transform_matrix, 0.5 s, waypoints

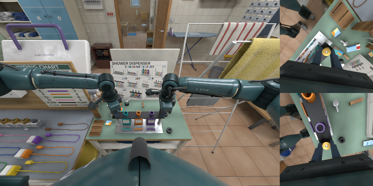R 410 -122 128, 0 1 -100, 100 -7 0, 25. L 411 135 129, 0 1 -100, 87 49 0, 27. Base. Head 0 44. Camera 112 0 565, 72 0 -69, 0 -100 0
right matrix: 0.072 0.997 -0.004 0.410 0.997 -0.072 0.005 -0.122 0.005 -0.004 -1.000 0.128; gripper: 0.025
left matrix: -0.495 0.869 -0.002 0.411 0.869 0.495 0.008 0.135 0.008 0.002 -1.000 0.129; gripper: 0.027
base: 0.000 0.000 0.000
head: -0.002 0.760

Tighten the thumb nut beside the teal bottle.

right matrix: 0.073 0.997 -0.002 0.412 0.997 -0.073 0.005 -0.123 0.005 -0.003 -1.000 0.129; gripper: 0.040
left matrix: -0.496 0.868 -0.004 0.411 0.868 0.496 0.004 0.135 0.006 -0.002 -1.000 0.129; gripper: 0.042
